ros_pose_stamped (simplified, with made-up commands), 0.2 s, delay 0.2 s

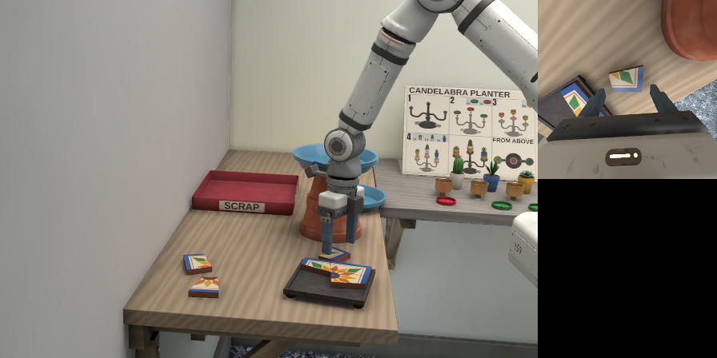R 459 -286 42, -1 0 -100, -69 -72 0, 80. Camera 730 1121 597, -8 -96 -28, -100 7 3
pose: {position: {x: 0.4590, y: -0.2857, z: 0.0417}, orientation: {x: 0.928, y: -0.373, z: -0.002, w: 0.001}}
gripper: {position: 0.0804}

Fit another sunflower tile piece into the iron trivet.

pose: {position: {x: 0.4590, y: -0.2853, z: 0.0336}, orientation: {x: 0.927, y: -0.374, z: -0.001, w: 0.002}}
